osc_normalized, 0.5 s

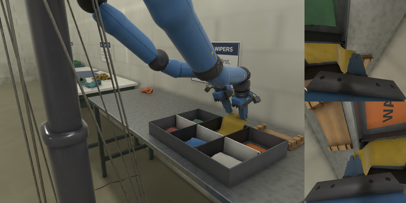R 690 -31 113, 29 7 -95, -96 0 -29, 3. L 705 71 114, 28 -23 -93, 96 0 29, 2. Base. Camera -201 -675 512, 49 83 -29, 85 -52 -5

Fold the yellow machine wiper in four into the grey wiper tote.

[-0.138, -0.012, 0.020, 0.010, 0.040, 0.000, 1.00, -0.183, -0.010, 0.068, 0.000, 0.041, 0.014, 1.00, 0.000, 0.000, 0.000]
